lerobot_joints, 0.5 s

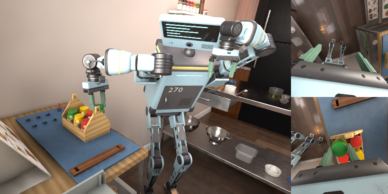R joints 134 -2 87 117 79 96 32, 314 -537 151, 17 11 -98, 54 -84 0, 45. L joints 156 17 -90 92 -52 99 -101, 405 29 332, 0 0 -100, 0 -100 0, 110. Torso joints 399. Base. Camera 1183 -574 529, -90 27 -35, 26 96 8
{"right_j1.pos": 134.3, "right_j2.pos": -2.1, "right_j3.pos": 86.6, "right_j4.pos": 117.3, "right_j5.pos": 79.0, "right_j6.pos": 95.8, "right_j7.pos": 32.0, "right_grip.pos": 41, "left_j1.pos": 155.8, "left_j2.pos": 16.7, "left_j3.pos": -89.9, "left_j4.pos": 92.1, "left_j5.pos": -52.5, "left_j6.pos": 99.1, "left_j7.pos": -101.4, "left_grip.pos": 100, "t1.pos": 398.6, "forward.pos": 0.0, "left.pos": 0.0, "turn_left.pos": 0.0}

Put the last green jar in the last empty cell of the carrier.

{"right_j1.pos": 129.9, "right_j2.pos": -1.3, "right_j3.pos": 92.1, "right_j4.pos": 119.2, "right_j5.pos": 85.5, "right_j6.pos": 92.5, "right_j7.pos": 29.9, "right_grip.pos": 32, "left_j1.pos": 155.8, "left_j2.pos": 16.8, "left_j3.pos": -89.9, "left_j4.pos": 92.2, "left_j5.pos": -52.5, "left_j6.pos": 99.1, "left_j7.pos": -101.4, "left_grip.pos": 100, "t1.pos": 398.6, "forward.pos": 0.1, "left.pos": -0.1, "turn_left.pos": 0.0}
